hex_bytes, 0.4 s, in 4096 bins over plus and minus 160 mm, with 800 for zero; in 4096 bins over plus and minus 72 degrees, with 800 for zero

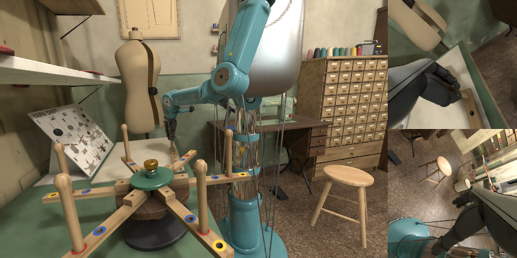R 238 250 1102, -3 96 -28, 100 4 3, 96, tips 15 -12 123, 21 106 124, 4 106 125. L -124 248 866, 0 100 0, 45 0 -89, 6, tips 16 -35 124, 24 -56 125, 6 -56 125. Base. Camera 329, -1 24 97, 100 5 0

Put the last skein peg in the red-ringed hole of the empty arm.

8008008008008008000008008008008008008008008008007C78F157B8027FF7E4FFF800800800800800800800800800800800800
